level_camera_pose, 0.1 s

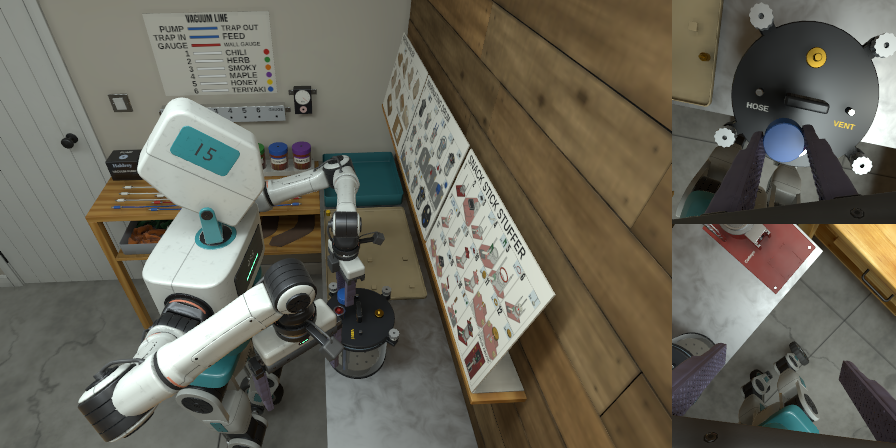R -67 702 378, 0 100 0, -81 0 -58, 128. L 19 893 729, 0 100 1, 39 1 -92, 43. Base. Camera 1997, 0 66 75, 100 1 0
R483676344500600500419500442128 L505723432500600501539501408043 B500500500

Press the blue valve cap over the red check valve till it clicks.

L505723429500600500539500408033
